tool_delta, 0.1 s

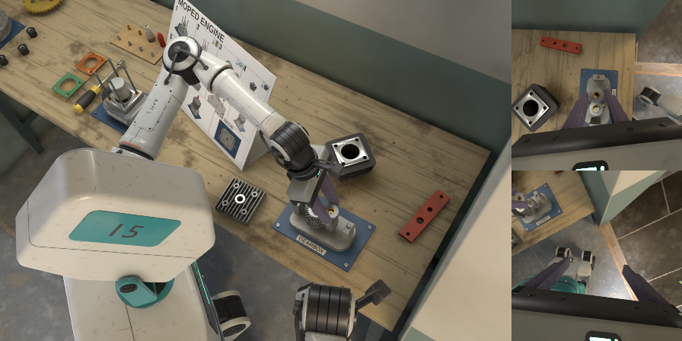R 20 911 171, 0 100 0, 35 0 -93, 128. L 52 1080 514, 30 95 -13, -39 -1 -92, 40. Base. Camera 1202, -9 86 50, 99 11 0

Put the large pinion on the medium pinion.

L499500502500500500460 B500500500
